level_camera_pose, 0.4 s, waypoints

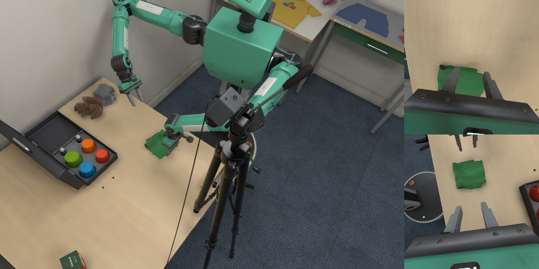R -201 1215 1049, 38 85 -37, -65 -5 -76, 40. L -10 1343 864, 0 100 1, -57 1 -82, 49. Base. Camera 1418, 9 81 58, 99 -11 0
R450804512538585463435495424040 L498836466500600501443501418049 B500500500

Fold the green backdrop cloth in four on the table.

R449801515541582460435496424040 L494840466500600500443500418049
